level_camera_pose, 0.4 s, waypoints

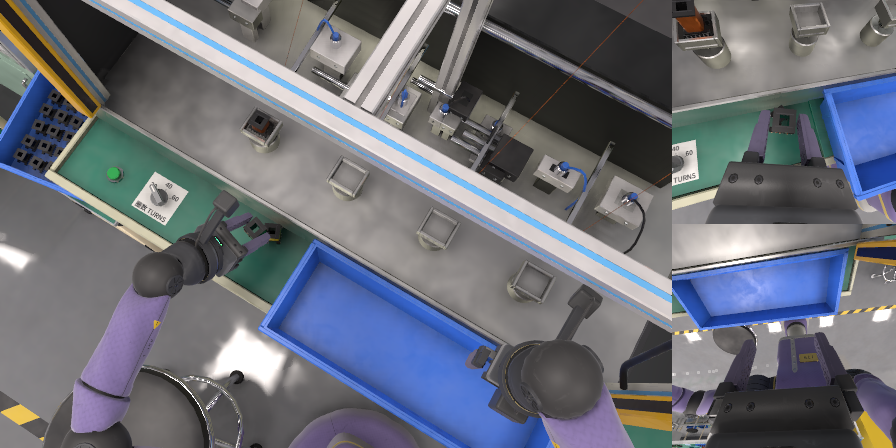R 187 706 2, 0 100 0, 86 0 -52, 68. L -126 891 218, 57 65 50, 66 0 -75, 31. Camera 1051, 0 97 25, 100 0 0
R547677251500600500586500448068 L469723305557565550566500425031

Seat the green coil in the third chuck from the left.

L504716305548564559577500437000
